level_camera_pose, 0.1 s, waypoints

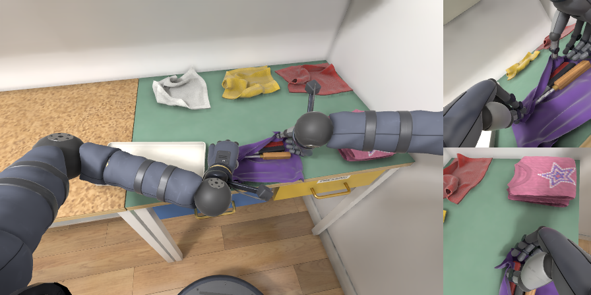R 194 495 429, -44 72 54, 89 42 16, 22, tips 15 28 125, 21 66 125, 4 65 125, -13 65 122, -26 66 109. L 31 514 357, 11 89 44, -11 45 -89, 0, tips 15 -49 124, 24 -54 127, 4 -43 124, -13 -47 122, -28 -49 110. Base. Head 5 52. Camera 1343, 0 79 62, 100 0 0
R549624357456572554589542516022t500500500i500500500m500500500r500500500l500500500 L508629339511589544489545411000t500500500i500500500m500500500r500500500l500500500 B500500500 E500500

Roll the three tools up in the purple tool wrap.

R551624357456573552589542516023m500501500r501501500l499504500 L508629339511590543489544411000t503483492i496517493m500503498r500499500 B499500500 E497498
